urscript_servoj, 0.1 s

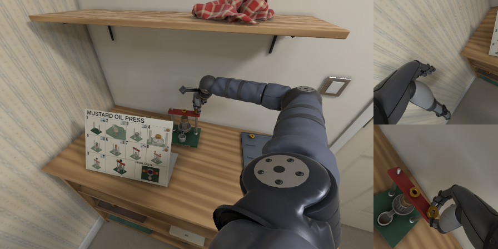R joints 60 83 -68 91 57 -59 56, 520 -588 192, 0 0 -100, 78 -63 0, 23, tips 13 27 124, 24 66 125, 7 65 125, -10 41 57, -21 41 52. L joints 88 51 -55 105 68 -98 45, 555 253 428, 0 0 -100, -100 0 0, 96, tips 15 12 123, 21 -106 124, 4 -106 125, -13 -107 122, -28 -104 102. Torso joints 799. Base. Head -47 41. Camera 107 -62 669, 51 -55 -66, -73 -68 0
servoj([1.0486, 1.4562, -1.1811, 1.5804, 0.9905, -1.0239, 0.9735]) # right
rq_move(193) # right
set_thumb([0.013, 0.027, 0.124]) # right
set_index([0.024, 0.066, 0.125]) # right
set_middle([0.007, 0.065, 0.125]) # right
set_ring([-0.010, 0.041, 0.057]) # right
set_little([-0.021, 0.041, 0.052]) # right
servoj([1.5431, 0.8978, -0.9684, 1.8346, 1.1933, -1.7119, 0.7854]) # left
rq_move(0) # left
set_thumb([0.015, 0.012, 0.123]) # left
set_index([0.021, -0.106, 0.124]) # left
set_middle([0.004, -0.106, 0.125]) # left
set_ring([-0.013, -0.107, 0.122]) # left
set_little([-0.028, -0.104, 0.102]) # left
set_torso([0.799])
set_base([0.000, 0.000, 0.0000])
set_head([-0.8211, 0.7160])

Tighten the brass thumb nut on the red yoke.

servoj([1.1595, 1.3372, -1.2596, 1.5487, 0.8418, -1.3590, 1.4400]) # right
rq_move(232) # right
set_thumb([0.018, 0.050, 0.117]) # right
set_index([0.022, 0.055, 0.122]) # right
set_middle([0.006, 0.055, 0.121]) # right
servoj([1.5426, 0.8964, -0.9692, 1.8296, 1.1925, -1.7100, 0.7825]) # left
set_base([0.000, 0.000, 0.0001])
set_head([-0.8187, 0.7154])
